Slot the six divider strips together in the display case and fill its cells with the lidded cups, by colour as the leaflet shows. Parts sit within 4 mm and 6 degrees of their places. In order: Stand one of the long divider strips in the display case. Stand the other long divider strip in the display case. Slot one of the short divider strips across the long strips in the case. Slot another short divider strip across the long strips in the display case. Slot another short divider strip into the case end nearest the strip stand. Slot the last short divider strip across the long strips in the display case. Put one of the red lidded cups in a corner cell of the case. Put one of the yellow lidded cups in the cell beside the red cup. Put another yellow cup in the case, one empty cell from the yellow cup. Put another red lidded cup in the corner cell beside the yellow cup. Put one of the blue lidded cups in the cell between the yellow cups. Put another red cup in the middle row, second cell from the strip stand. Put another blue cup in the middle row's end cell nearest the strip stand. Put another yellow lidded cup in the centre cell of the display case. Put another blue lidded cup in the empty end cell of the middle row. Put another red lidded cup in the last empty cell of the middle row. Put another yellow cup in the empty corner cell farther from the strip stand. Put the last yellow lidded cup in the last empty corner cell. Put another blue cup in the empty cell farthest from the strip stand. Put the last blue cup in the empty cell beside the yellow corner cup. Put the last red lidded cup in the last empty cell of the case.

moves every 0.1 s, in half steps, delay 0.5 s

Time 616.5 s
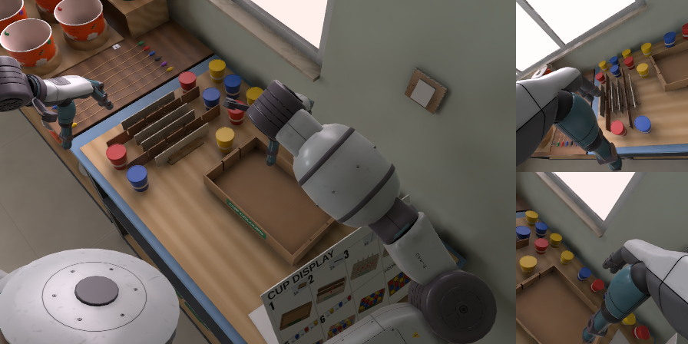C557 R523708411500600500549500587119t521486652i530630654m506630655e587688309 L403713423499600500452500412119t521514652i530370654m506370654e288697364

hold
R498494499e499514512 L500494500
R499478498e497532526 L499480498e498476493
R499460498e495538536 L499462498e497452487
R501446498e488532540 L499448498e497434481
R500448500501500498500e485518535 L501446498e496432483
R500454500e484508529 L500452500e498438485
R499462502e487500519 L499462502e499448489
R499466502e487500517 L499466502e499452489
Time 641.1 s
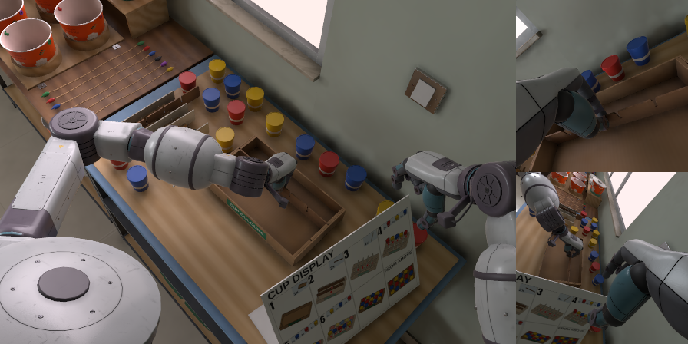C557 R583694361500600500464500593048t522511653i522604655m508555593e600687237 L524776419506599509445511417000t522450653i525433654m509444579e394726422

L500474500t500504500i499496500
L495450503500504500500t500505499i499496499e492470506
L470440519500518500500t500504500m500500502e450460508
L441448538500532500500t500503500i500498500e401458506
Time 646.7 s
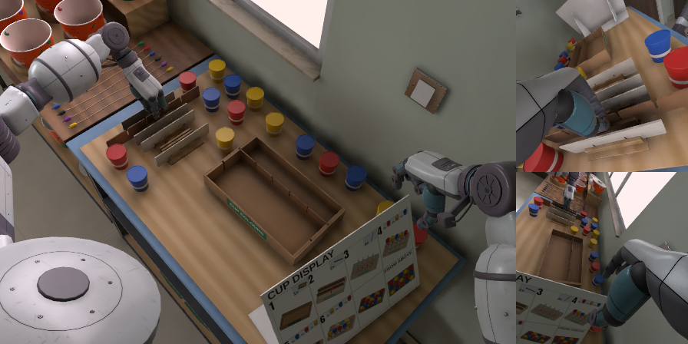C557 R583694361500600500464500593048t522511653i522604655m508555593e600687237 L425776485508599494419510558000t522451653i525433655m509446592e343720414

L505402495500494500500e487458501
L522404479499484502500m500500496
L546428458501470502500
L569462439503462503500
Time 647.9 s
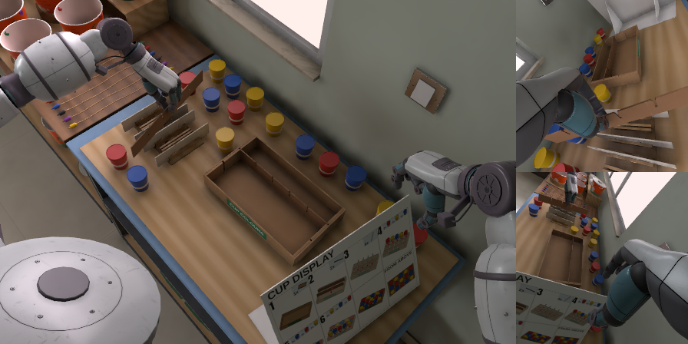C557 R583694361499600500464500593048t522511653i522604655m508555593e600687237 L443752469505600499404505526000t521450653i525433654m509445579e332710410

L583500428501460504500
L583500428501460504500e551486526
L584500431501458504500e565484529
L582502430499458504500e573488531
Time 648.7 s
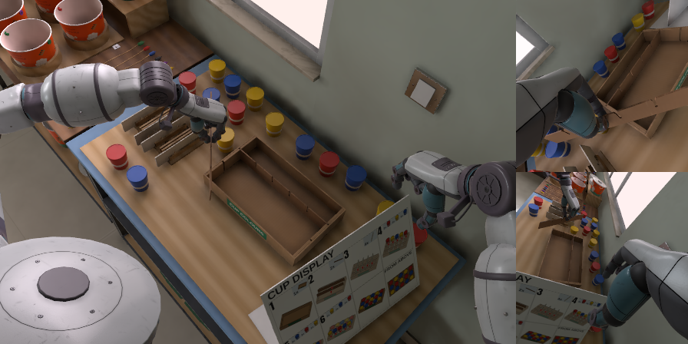C557 R583694361500600500464500593048t522511653i522604655m508555593e600687237 L476753441497600502405498470000t521450653i525433654m509445579e338706414

L582504430498458506500
L577506435499462504500e626494514
L569512441499466504500e616494507
L553520456499472504500e588500504
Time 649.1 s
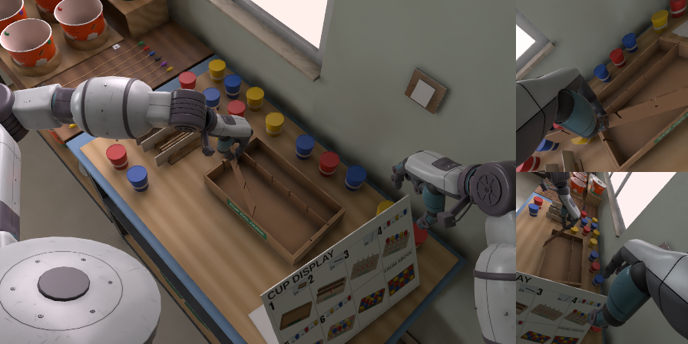C557 R583694361500600500464500593048t522511653i522604655m508555593e600687237 L492753427494600500417495445000t521450653i525433654m509445579e355703420

L532530473498482501500
L513528489499490502500
L502514499
hold
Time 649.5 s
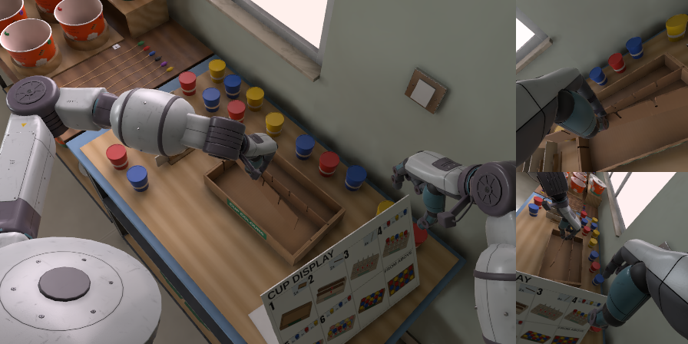C557 R583694361500600500464500593048t522511653i522604655m508555593e600688237 L508754414492600496435492424000t521450653i525433654m509445579e380702425

hold
hold
L498518499
L496532499502500501500
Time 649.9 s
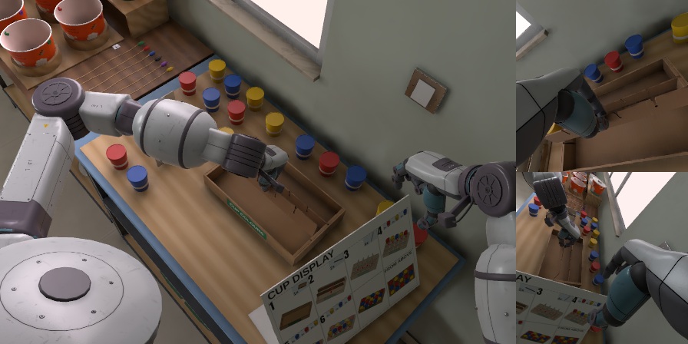C557 R583694361499600500464500593048t522511653i522604655m508555593e600688237 L514758409491599494445490417000t521450653i525433654m509445579e393703425

L496534499
L500518500
L502508501
L504504499
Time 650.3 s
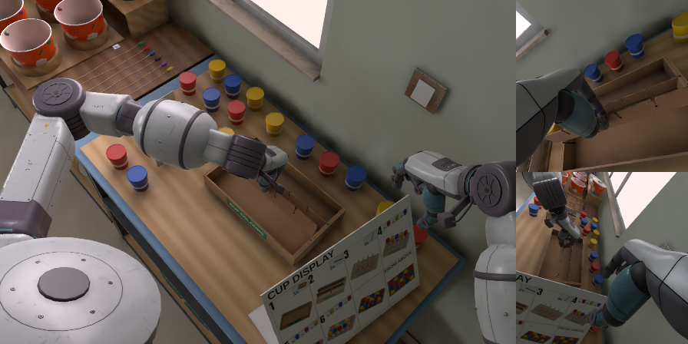C557 R583694361500600500464500593048t522511653i522604655m508555593e600688237 L514759409491599495445490417000t521450653i525433654m509445579e393704425

L504502499
L505502497
L502502494506500493500
L496502491514500485500e484502500
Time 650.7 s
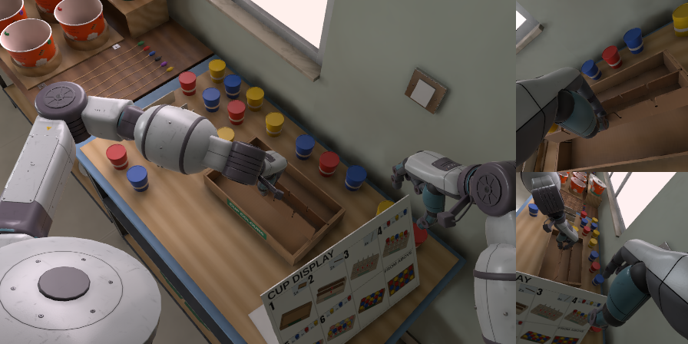C557 R583694361500600500464500593048t522511653i522604655m508555593e600688237 L513764409490599495445491417000t521450653i525433654m509445579e393707425

L488506489520500480500
L484506490522500479500
L487508493514500485500
hold
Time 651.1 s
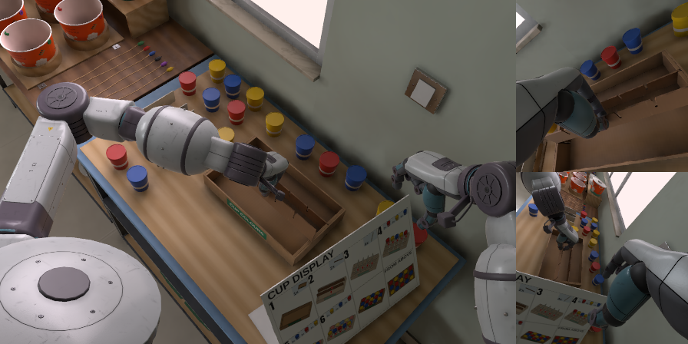C557 R583694361500600500464500593048t522511653i522604655m508555593e600688237 L514765408491599495445491417000t521450653i525433654m509445579e394707425

L500502500
hold
hold
L501516498
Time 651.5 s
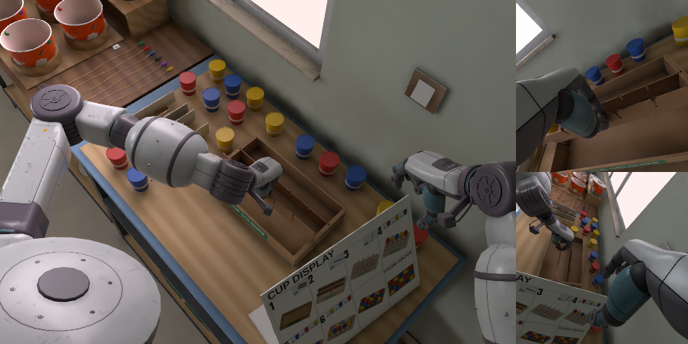C557 R583694361499600500464500593048t522511653i522604655m508555593e600688237 L512766407504600509445509417000t521450653i525433654m509445579e389709425

L501534498502500501500
L501546498e502522499
L500544500e501520498
L500536500e501518498
